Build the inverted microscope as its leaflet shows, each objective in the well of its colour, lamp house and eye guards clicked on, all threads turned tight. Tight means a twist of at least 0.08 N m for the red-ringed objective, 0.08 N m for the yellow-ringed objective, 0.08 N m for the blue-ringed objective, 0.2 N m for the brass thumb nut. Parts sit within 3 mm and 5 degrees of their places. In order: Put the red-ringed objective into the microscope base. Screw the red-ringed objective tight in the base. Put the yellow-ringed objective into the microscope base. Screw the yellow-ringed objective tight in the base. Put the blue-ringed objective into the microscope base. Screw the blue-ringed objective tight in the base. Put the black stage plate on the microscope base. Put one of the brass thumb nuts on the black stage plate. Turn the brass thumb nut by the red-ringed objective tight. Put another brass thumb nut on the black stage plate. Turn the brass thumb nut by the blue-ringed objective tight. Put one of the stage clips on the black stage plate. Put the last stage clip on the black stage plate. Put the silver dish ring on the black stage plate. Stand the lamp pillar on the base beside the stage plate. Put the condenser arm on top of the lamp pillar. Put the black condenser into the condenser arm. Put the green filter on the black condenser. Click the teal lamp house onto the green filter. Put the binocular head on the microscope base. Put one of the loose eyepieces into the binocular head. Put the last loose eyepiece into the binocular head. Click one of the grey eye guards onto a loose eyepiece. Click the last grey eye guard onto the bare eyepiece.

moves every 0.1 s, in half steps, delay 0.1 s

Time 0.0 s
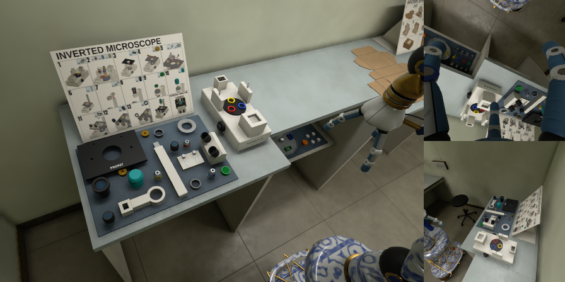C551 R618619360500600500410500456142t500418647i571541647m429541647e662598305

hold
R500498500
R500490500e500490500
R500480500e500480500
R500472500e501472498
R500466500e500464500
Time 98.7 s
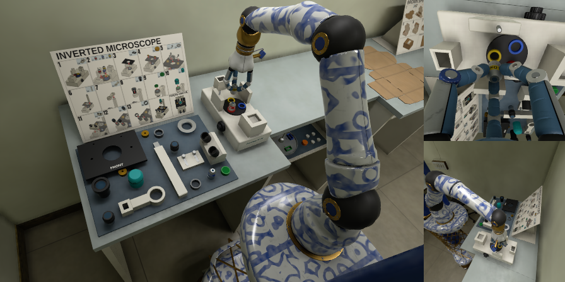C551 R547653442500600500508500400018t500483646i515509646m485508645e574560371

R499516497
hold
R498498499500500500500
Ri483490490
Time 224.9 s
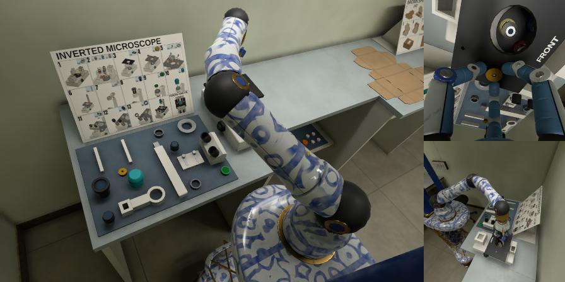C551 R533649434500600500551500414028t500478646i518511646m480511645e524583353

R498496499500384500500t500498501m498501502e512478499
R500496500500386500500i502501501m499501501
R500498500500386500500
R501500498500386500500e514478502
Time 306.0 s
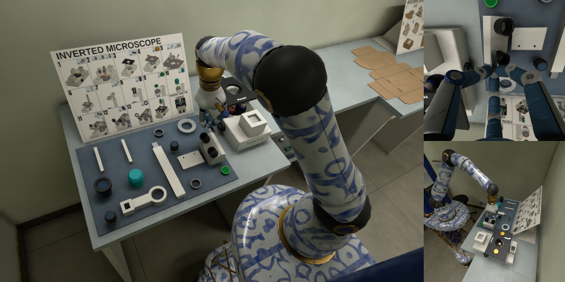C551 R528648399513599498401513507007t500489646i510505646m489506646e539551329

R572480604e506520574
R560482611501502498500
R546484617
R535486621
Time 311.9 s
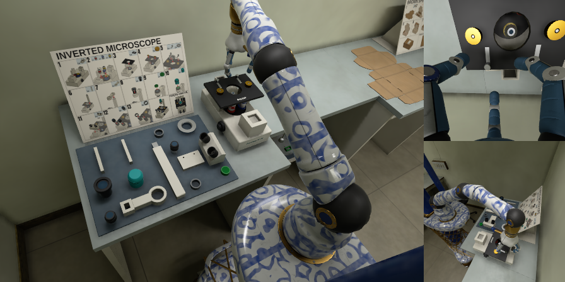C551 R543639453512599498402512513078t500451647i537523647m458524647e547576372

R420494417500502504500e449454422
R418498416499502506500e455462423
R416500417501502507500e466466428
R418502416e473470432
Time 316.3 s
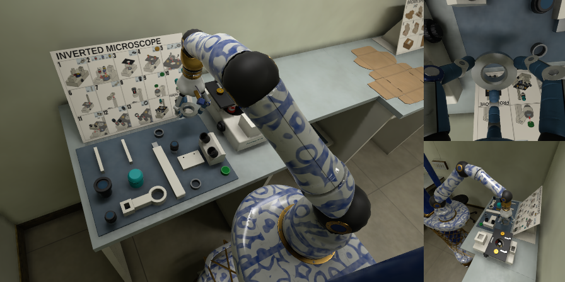C551 R506652416500600501401499514064t500459646i534520646m466519646e531564342

R527390518498496499500e533466500
R551412531498494499500e535476515
R579446549e535486528
R593474560500496500500e534494541
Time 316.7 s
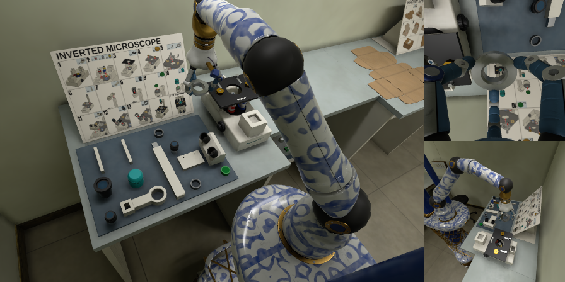C551 R517633422500600500401500511064t500459646i534520646m466519646e539558345

R598490563500494500500e533500547
R601502562e532508549
R599510561500496500500i488491497m512494497e533514551
R583528553e526518548
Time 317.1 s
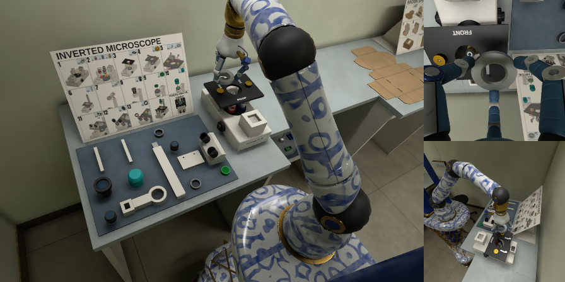C551 R539633436499600500400499507064t500459646i535520646m466519646e546560356

R556552536502498501500e511520537
R529558518
R511550505
R502534501
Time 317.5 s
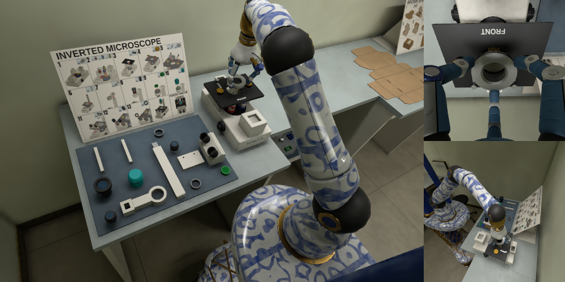C551 R547644441499600500400499506064t500459646i535520646m466520646e548564362

R500514500501500498500
hold
hold
hold
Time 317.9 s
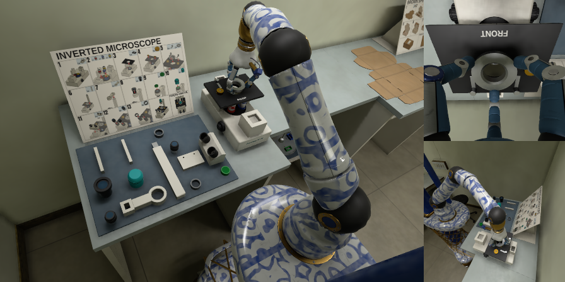C551 R547646441500600500400500506064t500459646i535520646m466520646e547564362

hold
R497502501
R497504501497500501500
R499504502
R500504500
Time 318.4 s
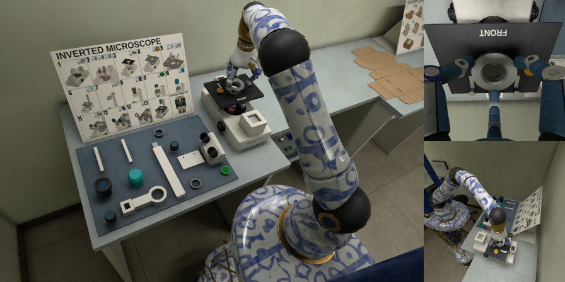C551 R547647442499600499400499506064t500459646i535520646m466520646e547565363

R500508500
R500512500
R500514500
R501512498
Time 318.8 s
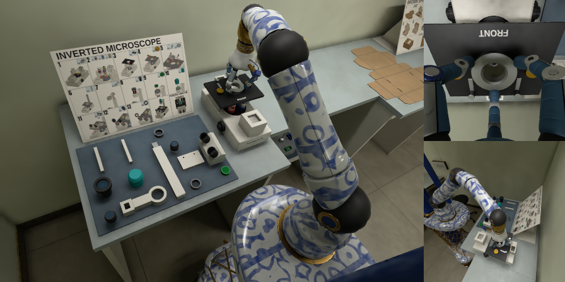C551 R547649442499600499400499506064t500459646i535520646m466520646e547566363

hold
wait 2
Rt500505499i493496499m506496499
Rt500501500i499500500m500500501
Rt500499500i501500500m499501500
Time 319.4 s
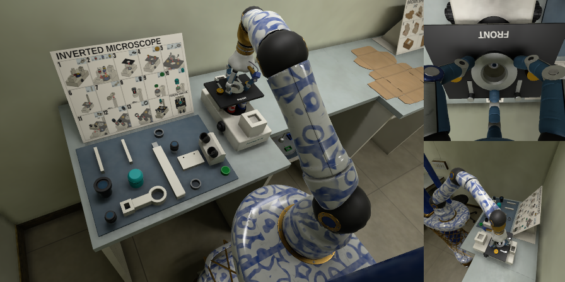C551 R547650442499600499400499506065t500459646i535520647m466520646e547566363

Rt500498500i501501500m498501500
Rt500498500i502501500m498501500
Rt500497500i502501500m497502500
Rt500492500i507504500m492505500
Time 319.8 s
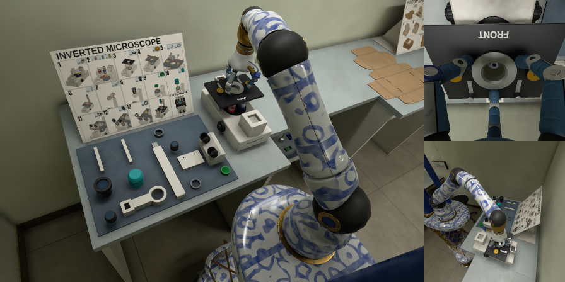C551 R547650442499600499400499506069t500457647i537521647m464521646e547566363

Rt500491500m490506500
Rt500492500i505503500m490506500
Rt500498500m492504500
Rt500501500
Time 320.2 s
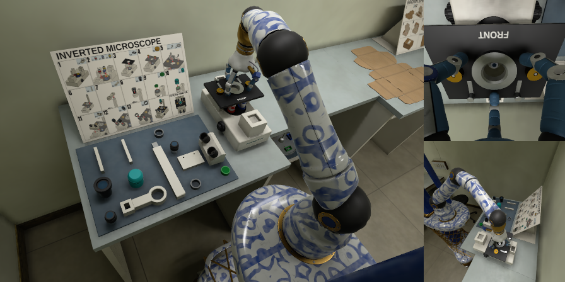C551 R547650442499600499400499506086t500448647i543525647m455526646e547566363

Rt500502500
R500498500m499500501
Rt500501500i498499500m500500501
Rt500506499i492496499m509495500
R500498500t500510499i487493498m515492499
R498486499t500499500i502501500m503499500
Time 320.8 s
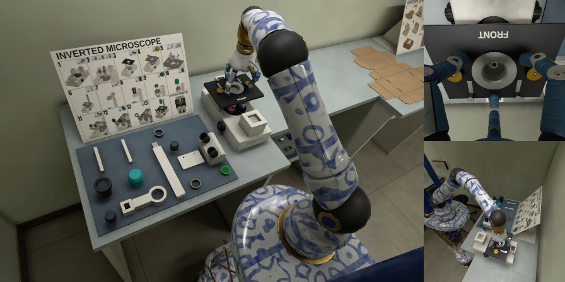C551 R547650442499600499400499506080t500452646i540523646m456525647e547566363

R498462499500502500500t500496501m499501500
R485452475501518498500m495503500
R462460437500542500500e475466437
R442474412500560500500e464464418
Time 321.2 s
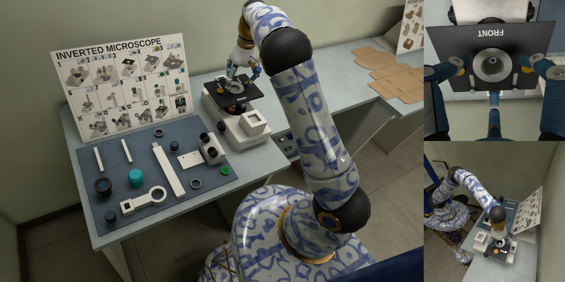C551 R544642438500600500401500516082t500451647i542524647m458525646e545560356

R435488404498570499500e464470414
R439496406496576498500e467478415
R443500410498578499500e470486419
R444500413498578499500e471492422
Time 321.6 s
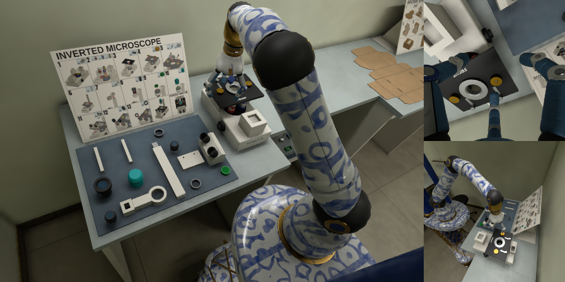C551 R531640417499600500424500565083t500450647i543525647m457525646e538555336

R447500417498578499500e474498425
R448500419498578499500e476502426
R450500420498578499500e477506429
R450500420498578499500e477512427
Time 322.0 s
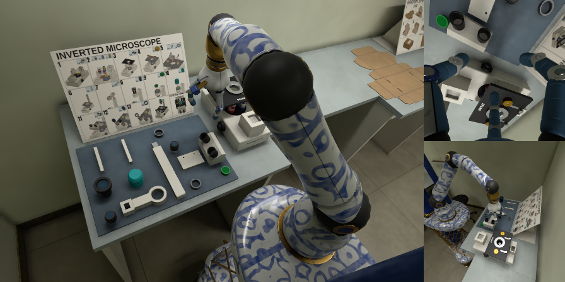C551 R518640399500600500475500597083t500450647i543525647m457525646e532555319

R450500420498578499500e477516427
R448504419498576499500e480522426
R446510418498576499500e480528426
R451532423498578499500e476538431
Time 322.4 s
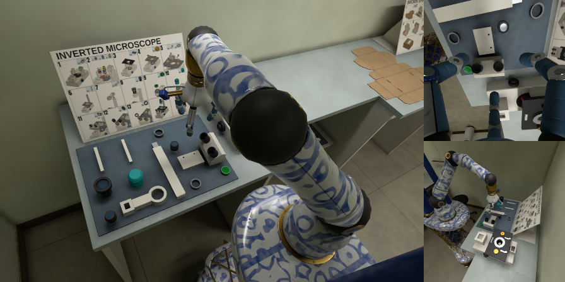C551 R507640381500600500533500594083t500450647i543525647m457525646e528560302

R458564435500578500500e466552441
R472584457500570500500e464558460
R487592481499558502500e465556485
R497582496499542502500e470546499
